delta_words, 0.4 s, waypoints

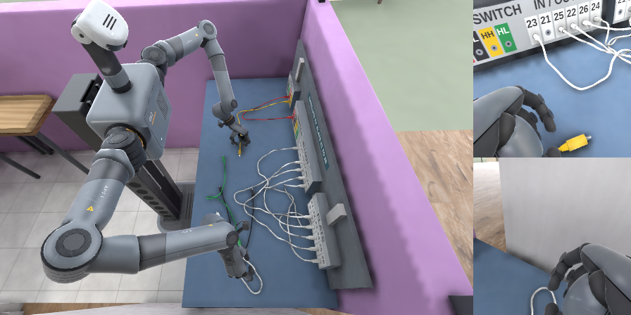R 9 841 86, 40 91 11, 10 8 -99, 6, tips 17 31 108, 25 62 109, 6 44 75, -13 40 66. L -20 954 677, -7 91 -41, -100 -7 1, 9, tips 18 -28 107, 25 -64 109, 6 -44 75, -13 -40 67. Base. Camera 984, -3 85 53, 100 4 0

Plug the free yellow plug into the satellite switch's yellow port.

R right 1 down 1 tipaway 0 close 1t500500500i500500500m500499499r500500500 L down 33 near 9 tipaway 0 open 1t499501501i501499500m500501499r500500500 B500500500
